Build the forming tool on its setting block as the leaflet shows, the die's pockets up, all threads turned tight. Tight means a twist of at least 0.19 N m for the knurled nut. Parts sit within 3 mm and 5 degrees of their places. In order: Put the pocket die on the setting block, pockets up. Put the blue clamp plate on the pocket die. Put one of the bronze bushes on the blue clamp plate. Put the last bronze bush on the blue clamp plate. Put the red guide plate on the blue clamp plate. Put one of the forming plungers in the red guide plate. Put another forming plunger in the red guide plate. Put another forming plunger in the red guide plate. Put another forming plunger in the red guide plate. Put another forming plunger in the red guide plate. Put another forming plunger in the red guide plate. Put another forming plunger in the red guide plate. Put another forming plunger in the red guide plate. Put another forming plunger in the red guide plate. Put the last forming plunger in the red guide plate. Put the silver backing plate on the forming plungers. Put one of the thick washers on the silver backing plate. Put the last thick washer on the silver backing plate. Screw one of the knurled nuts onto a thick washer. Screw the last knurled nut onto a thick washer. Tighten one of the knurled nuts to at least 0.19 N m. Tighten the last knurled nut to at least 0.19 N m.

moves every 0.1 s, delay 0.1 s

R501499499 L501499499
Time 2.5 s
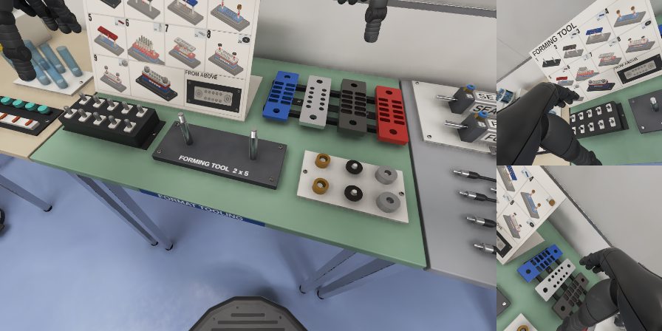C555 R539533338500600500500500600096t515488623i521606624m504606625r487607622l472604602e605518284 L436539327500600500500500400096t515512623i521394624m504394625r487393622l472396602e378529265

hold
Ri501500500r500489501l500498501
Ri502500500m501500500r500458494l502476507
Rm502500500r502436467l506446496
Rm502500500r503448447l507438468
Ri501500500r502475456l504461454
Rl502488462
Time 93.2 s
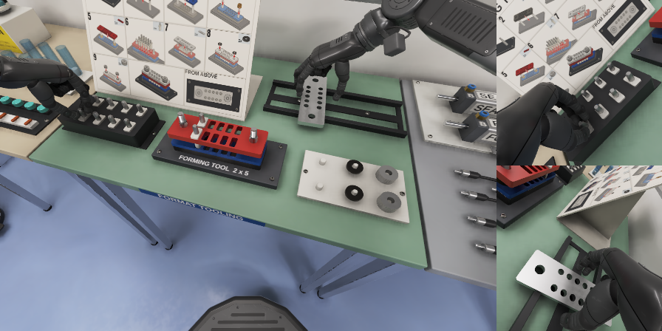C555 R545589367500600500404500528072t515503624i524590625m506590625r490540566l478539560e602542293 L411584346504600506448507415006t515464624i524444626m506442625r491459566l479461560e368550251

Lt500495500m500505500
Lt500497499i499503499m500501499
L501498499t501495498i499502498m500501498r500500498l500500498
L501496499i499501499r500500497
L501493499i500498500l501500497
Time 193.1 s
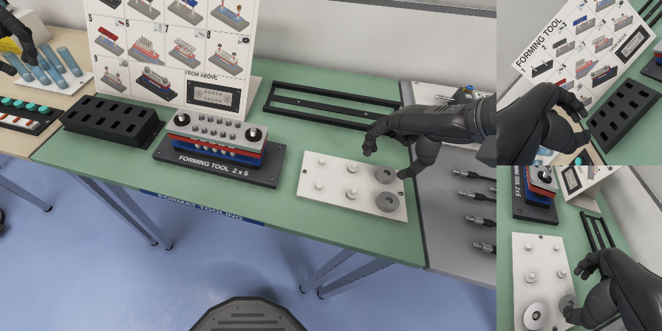C555 R567586312500600500440500580052t515513624i524580625m506580625r490540566l479539559e638547238 L403554343504600507447508416018t515470625i524437626m506437625r490460566l479461560e369538252

R504512498
R501505499
hold
hold
hold
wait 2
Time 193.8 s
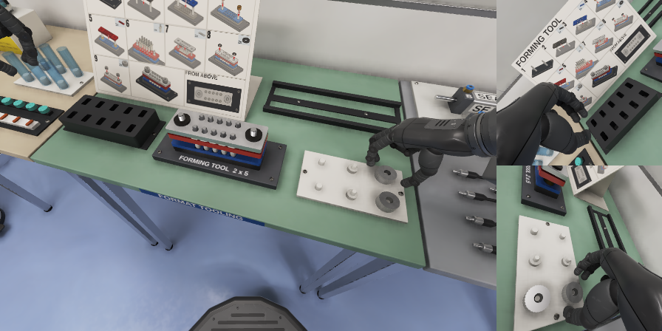C555 R569590311500600499438501578052t515513624i524580625m506580625r490540566l479539559e638548237 L403554343504600507447508416018t515470625i524437626m506437625r490460566l479461560e369538252

hold
R500503501501500500500t500505500i500496500m500495500
R501507503i500498500m500498500r500501500
R501509502t500502500
R501507501t500502500i500499500m500499500
Rt500507500i499496500m500496500r500500498l500501499
Rt500501500i500499500m500499500r500499500l500500501
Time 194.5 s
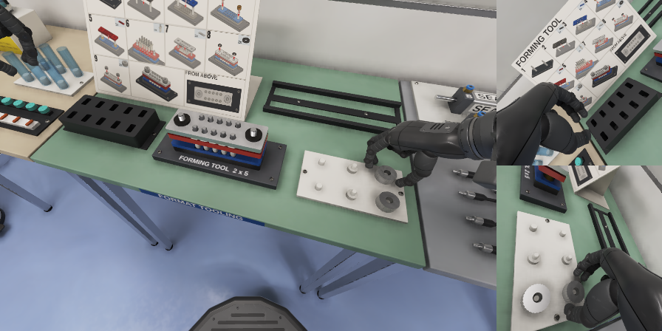C555 R569593312500600500437500578045t515517624i524577625m506577625r490541566l479539559e638548237 L403554343504600507447508416018t515470625i524437626m506437625r490460566l479461560e369538252

Rt500506500i500496500m500497500r500500499l501500500
Rt500498500i500501500m500501500r500500501l501500501
hold
Rt500498500i500496500m500495500
Rm500495500
Rm500495500
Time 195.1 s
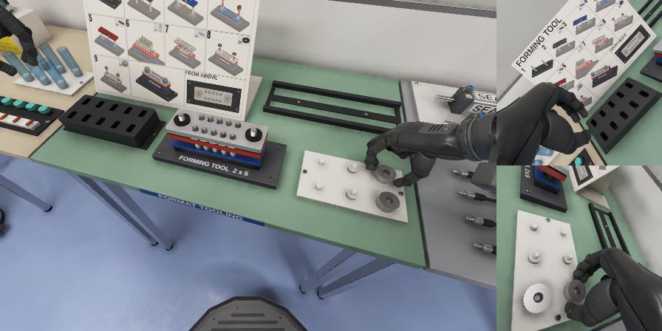C555 R569593312500600500438500578038t515519624i524572625m506572625r490540566l479539560e638548237 L403554343504600507447508416018t515470625i524437626m506437625r490460566l479461560e369538252

Ri500495500m500495500
Ri500496500m500495500
Ri500495500m500495500
Ri500495500m500501500
Ri500495500m500502500
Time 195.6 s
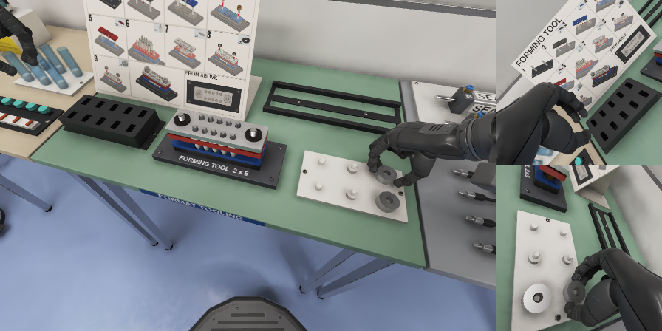C555 R569593312500600500438500578032t515519624i524566625m506566625r490540566l479539560e638548237 L403554343504600507447508416018t515470625i524437626m506437625r490460566l479461560e369538252

Rt500502500i500499500m500499500
Rt500507499i499498499m500495499r500500499l500500499
Rt500510499i499498499m500494499r500500497l500500497
Rt500508499m500497499
Rt501508499i500497499m500497499r500500497
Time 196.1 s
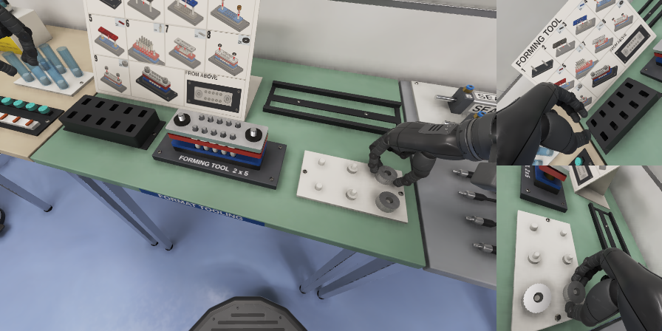C555 R569593312500600500437500578030t515520624i523565625m507565625r490540564l479539557e638548237 L403554343504600507447508416018t515470625i524437626m506437625r490460566l479461560e369538252

R501497499t501509499i500496499m500496499r500500497l501500498
R501490499t501510498m500495498l501501498
R500480500t501511498i499494499m499494498r500500497l501501498
R498468500500498501500r500500497l500500498
R495456501500495500500t501511498i499493498m499493498l500500498
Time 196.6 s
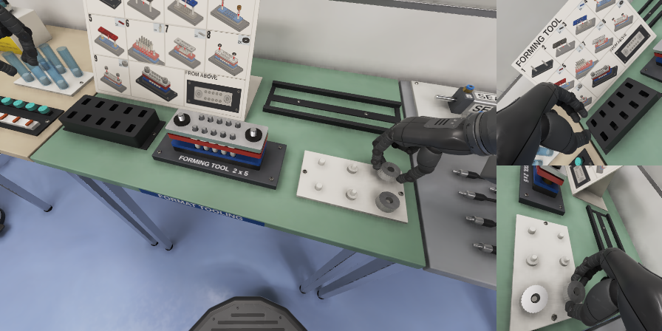C555 R569587312500600500437500578029t515521624i524565626m506565625r490540560l479540554e638547237 L403554343504600507447508416018t515470625i524437626m506437625r490460566l479461560e369538252

R487449502500492500500t501513498r500501497l500500498e494483519
R474450505500490500500t501514497i499492497m500493497l500501498e490474530
R460460508500489500500t501516497i499492498m500493497
R448474511500489500500i499493498r499501499l500501499
R441486512500489500500l500501499
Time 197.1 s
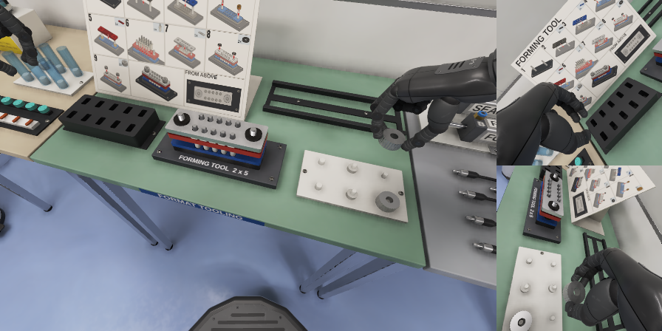C555 R556567315500600500426500567029t515521624i524564625m506564625r490541557l479541552e633536252 L403554343504600506447508416018t515470625i524437626m506437625r490460566l479461560e369538252

R439495512500489501500r499501499e470475550
R440499511500489500500e468479548
R440499511500489500500e464480546
R439498512501489501500e458483546
R439499512500489501500e455487544
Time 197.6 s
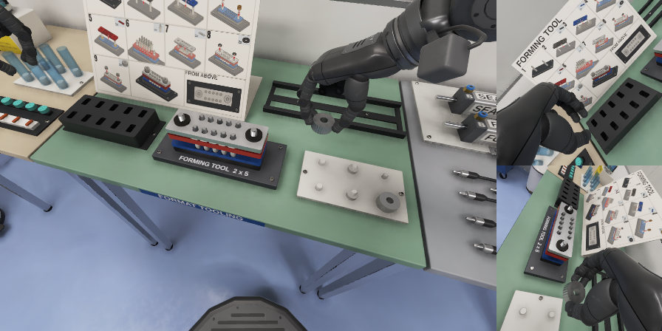C555 R526566322500600499415501552029t515521624i524564625m506564625r490542556l478542551e617525275 L403554343504600507447508416018t515470625i524437626m506437625r490460566l479461560e369538251

R440499512500489501500e452490541
R440499512500489500500
R440499512501490501500
R439498512501489501500
R441499512501489501500e446501527
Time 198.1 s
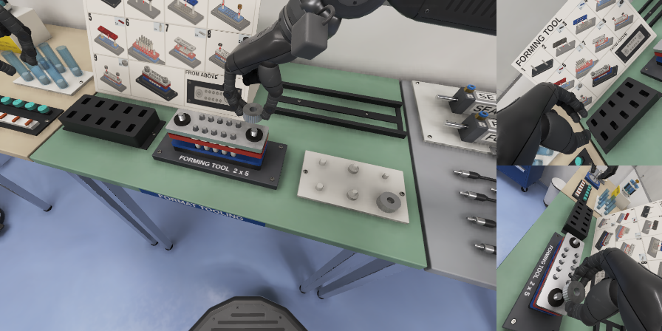C555 R497566328500600499407501536029t515521624i524564625m506564625r490542556l478542551e594523293 L403554342504600506447508416018t515470625i524437626m506437625r490460566l479461560e369538251

R444498511501490501500e444501523
R450499510501491501500e450502517
R458500508500492500500
R466501507500494500500
R475504504500496501500
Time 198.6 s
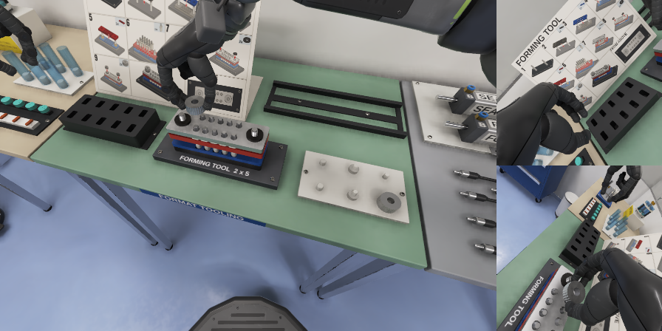C555 R474567333501600499402501522029t515521624i524564625m506564625r490542556l478542551e571524302 L404554342504600506447508416018t515470625i524437626m506437625r490460566l479461560e370538251

R485506502501498501500
hold
hold
R502499499500500500500
hold
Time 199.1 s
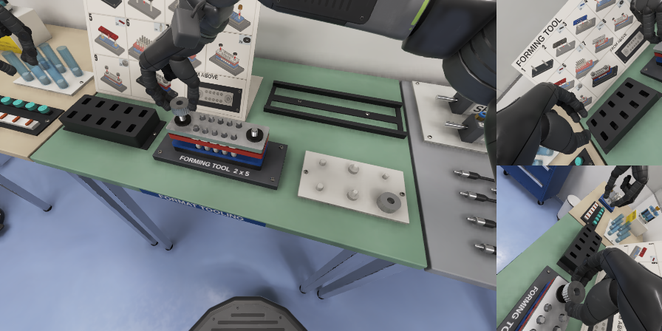C555 R470569334500600500402500520029t515521624i524564625m506564625r490542556l478542551e567526303 L404554342504600507447508416018t515470625i524437626m506437625r490460566l479461560e370538251

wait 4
R502498499
hold
hold
hold
R500499498
R498500497
R497501496
R499501497
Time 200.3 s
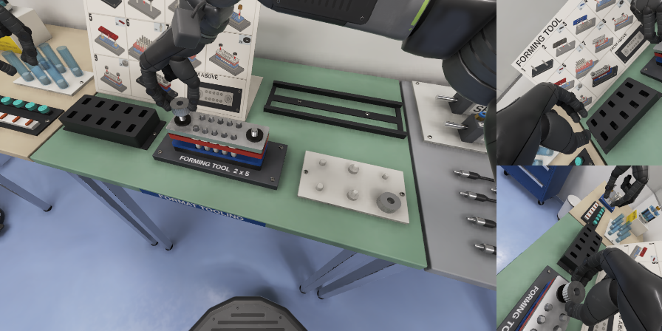C555 R470569333500600500402500520029t515521624i524564625m506564625r490542556l478542551e566526303 L404554342504600506447508416018t515470625i524437626m506437625r490460566l479461560e370538251

R500502498
R501502499
R501503499
R501504499
R501504499
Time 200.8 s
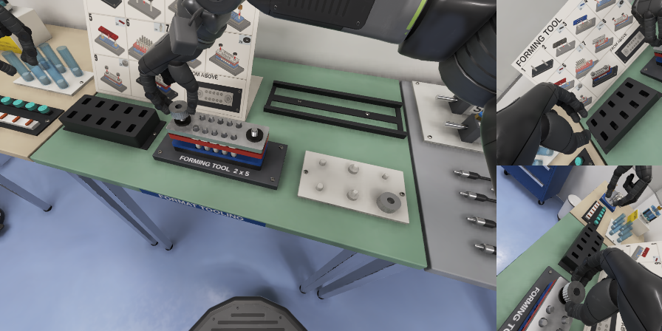C555 R469571333500600500402500520029t515521624i524564625m506564625r490542556l478542551e566527303 L404554342504600506447508416018t515470625i524437626m506437625r490460566l479461560e370538251

R501498499
hold
hold
hold
Rt500516496m500494498r500501500
